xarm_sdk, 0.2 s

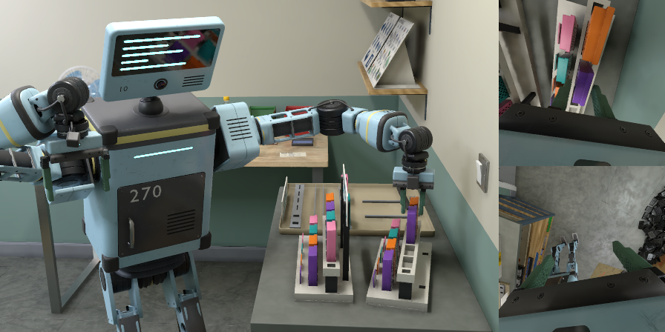R 380 -299 410, 0 -1 -100, 0 -100 1, 110. L 441 623 191, -1 1 -100, 73 68 0, 38. Base. Camera 1685 -597 833, -84 46 -28, 49 87 -3
right.set_servo_cartesian([380.2, -299.2, 410.4, 179.6, 0.2, 0.1])
right.set_gripper_position(850)
left.set_servo_cartesian([441.4, 622.6, 190.7, 179.9, -0.9, 133.0])
left.set_gripper_position(297)
base.move(0.0, 0.0, 0.0)

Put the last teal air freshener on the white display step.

right.set_servo_cartesian([380.2, -299.3, 410.2, 179.6, 0.1, 0.1])
left.set_servo_cartesian([435.2, 623.4, 217.7, 179.9, -0.9, 133.0])
base.move(-0.1, 0.1, 0.0)
